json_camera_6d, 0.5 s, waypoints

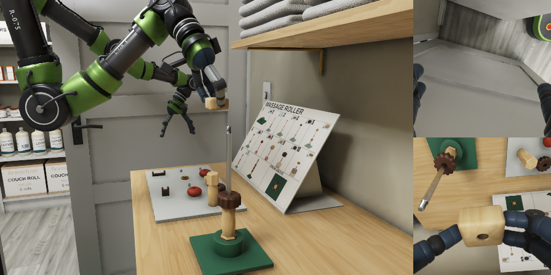R 26 -69 635, 37 88 30, -27 -21 94, 37, tips 0 -27 129, 12 27 131, -12 27 131. L -132 -23 1352, 1 98 22, -89 11 -45, 126, tips 0 75 145, 12 -74 147, -12 -74 147. Base. Camera 378, -1 -98 -22
{"right": {"position": [0.026, -0.069, 0.635], "rotation": [-0.890, 0.426, -0.160, -0.270, -0.212, 0.939], "gripper": 0.037, "thumb": [0.000, -0.027, 0.129], "index": [0.012, 0.027, 0.131], "middle": [-0.012, 0.027, 0.131]}, "left": {"position": [-0.132, -0.023, 1.352], "rotation": [0.463, 0.188, -0.866, -0.886, 0.109, -0.450], "gripper": 0.126, "thumb": [0.000, 0.075, 0.145], "index": [0.012, -0.074, 0.147], "middle": [-0.012, -0.074, 0.147]}, "base": [0.000, 0.000, 0.000]}

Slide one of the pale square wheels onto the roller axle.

{"right": {"position": [0.048, -0.053, 0.561], "rotation": [-0.890, 0.427, -0.160, -0.267, -0.204, 0.942], "gripper": 0.023, "thumb": [0.000, -0.022, 0.127], "index": [0.012, 0.023, 0.129], "middle": [-0.012, 0.023, 0.129]}, "left": {"position": [-0.133, -0.023, 1.353], "rotation": [0.463, 0.188, -0.866, -0.886, 0.109, -0.450], "gripper": 0.126, "thumb": [0.000, 0.075, 0.145], "index": [0.012, -0.074, 0.147], "middle": [-0.012, -0.074, 0.147]}, "base": [0.000, 0.000, 0.000]}
